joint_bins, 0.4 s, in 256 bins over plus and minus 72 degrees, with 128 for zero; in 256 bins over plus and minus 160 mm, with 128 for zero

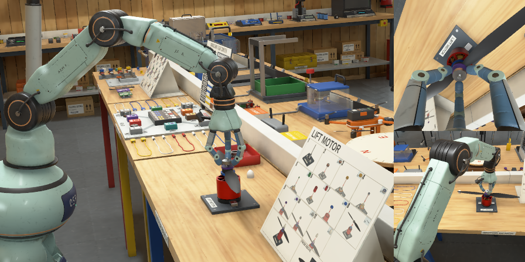R joints 14 39 73 2 62 -40, 576 -146 134, 0 0 -100, 91 42 0, 33, tips 0 -24 146, 21 12 147, -21 12 147. Torso joints 292. Base. Camera 602 -1868 662, -6 97 -25, 100 5 -6

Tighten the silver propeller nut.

128 128 128 128 128 44 59 128 128 128 128 128 128 128 128 128 128 128 128 128
